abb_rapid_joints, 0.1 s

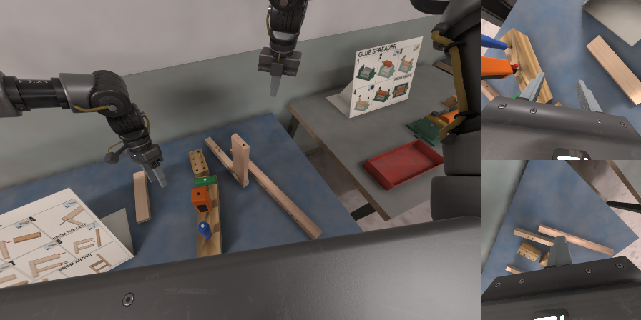R joints 121 14 -125 79 -70 35 -3, 604 -188 317, 0 0 -100, -43 -90 0, 0. L joints 100 32 -117 104 -70 32 119, 414 225 155, -47 -12 -88, 56 73 -40, 62. Torso joints 734. Base. Camera 120 -10 657, 55 -8 -83, -14 -99 0
T_ROB_R: MoveAbsJ [121.1,13.8,-124.8,78.6,-69.9,34.7,-3.1], vmax, fine, tool0;
T_ROB_R: g_MoveTo 0.0;
T_ROB_L: MoveAbsJ [99.8,31.5,-116.5,103.7,-70.3,31.8,118.6], vmax, fine, tool0;
T_ROB_L: g_MoveTo 62.3;
Set_torso [733.7];
Set_base [0.0,0.0,0.0];

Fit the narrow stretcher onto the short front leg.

T_ROB_R: MoveAbsJ [121.0,13.8,-124.9,78.4,-69.9,34.7,-3.2], vmax, fine, tool0;
T_ROB_L: MoveAbsJ [97.2,35.3,-122.1,97.7,-72.8,37.0,129.1], vmax, fine, tool0;
